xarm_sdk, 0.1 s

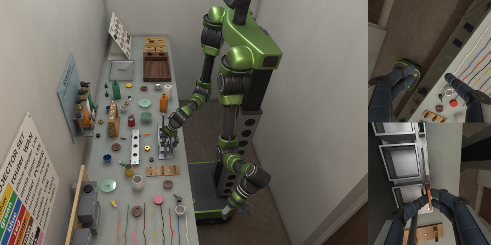R 331 111 51, -12 1 -99, -99 1 12, 0, tips 0 -9 144, 12 7 146, -12 8 147. L 119 659 219, 0 0 -100, 91 42 0, 59, tips 0 39 145, 12 -38 147, -12 -38 147. Base. Camera 465 1187 1288, -13 -71 -69, -99 12 7
right.set_servo_cartesian([331.2, 111.0, 50.8, 173.1, 0.7, -90.8])
right.set_gripper_position(0)
right.move_thumb(0.0, -8.7, 144.2)
right.move_index(11.5, 7.5, 146.5)
right.move_middle(-11.5, 7.5, 146.6)
left.set_servo_cartesian([119.4, 658.8, 218.7, 180.0, 0.1, 114.9])
left.set_gripper_position(400)
left.move_thumb(0.0, 38.7, 145.4)
left.move_index(11.5, -37.7, 146.8)
left.move_middle(-11.5, -37.7, 146.8)
base.move(0.0, 0.0, 0.0)

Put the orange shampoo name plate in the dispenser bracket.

right.set_servo_cartesian([331.2, 111.0, 49.5, 173.1, 0.6, -90.8])
right.set_gripper_position(9)
right.move_thumb(0.0, -10.3, 144.2)
right.move_index(11.5, 9.5, 146.5)
right.move_middle(-11.5, 9.5, 146.6)
left.set_servo_cartesian([119.5, 658.7, 218.8, 180.0, 0.1, 114.9])
left.move_thumb(0.0, 39.0, 145.4)
left.move_index(11.5, -38.0, 146.8)
left.move_middle(-11.5, -38.0, 146.8)
base.move(-0.1, 0.0, 0.0)
